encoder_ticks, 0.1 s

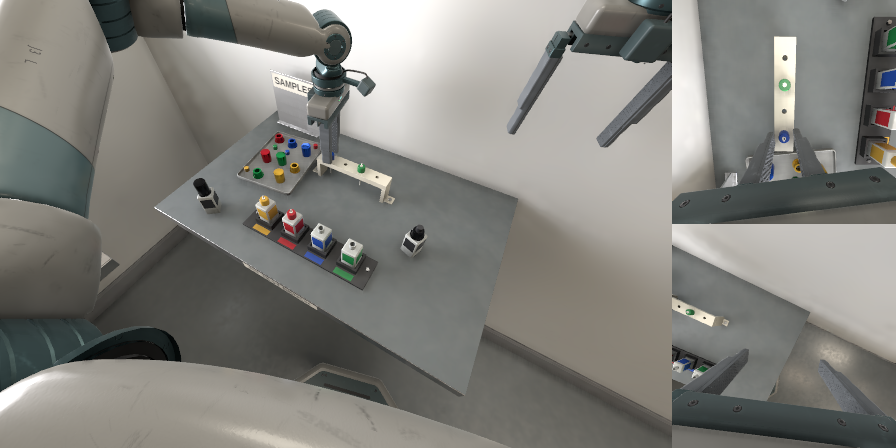R joints 120 42 -103 101 -68 93 -123, 583 -242 268, 0 0 -100, 0 -100 0, 128. L joints 107 28 -117 91 105 -72 -41, 657 167 79, 0 0 -100, -99 13 0, 34. Torso joints 672. Base. Camera 127 17 537, 56 14 -81, 25 -97 0
3410,2530,872,3194,1279,3107,643,128,3266,2372,716,3084,3245,1234,1581,34,672,0,0,2048

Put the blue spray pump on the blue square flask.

3411,2530,873,3194,1280,3108,642,128,3269,2369,712,3081,3249,1236,1585,0,671,0,0,2048
